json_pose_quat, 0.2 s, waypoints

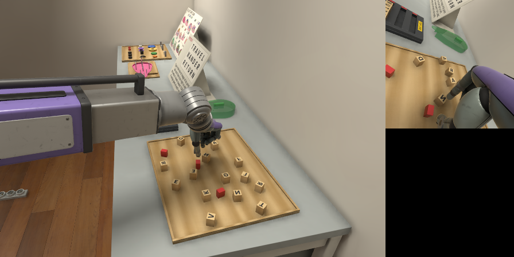R 715 55 907, 1 0 -100, 80 60 1, 13, tips 15 25 122, 15 70 123, 6 36 87, -9 31 79, -19 32 70. Base. Camera 329 -473 1385, 47 70 -53, 83 -55 1
{"arm": {"position": [0.715, 0.055, 0.907], "rotation": [0.004, 0.449, 0.893, 0.002], "gripper": 0.013, "thumb": [0.015, 0.025, 0.122], "index": [0.015, 0.070, 0.123], "middle": [0.006, 0.036, 0.087], "ring": [-0.009, 0.031, 0.079], "little": [-0.019, 0.032, 0.070]}, "base": [0.000, 0.000, 0.000]}

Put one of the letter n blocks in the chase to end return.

{"arm": {"position": [0.718, -0.015, 0.899], "rotation": [0.000, 0.362, 0.932, -0.003], "ring": [-0.009, 0.031, 0.077], "little": [-0.018, 0.033, 0.071]}}
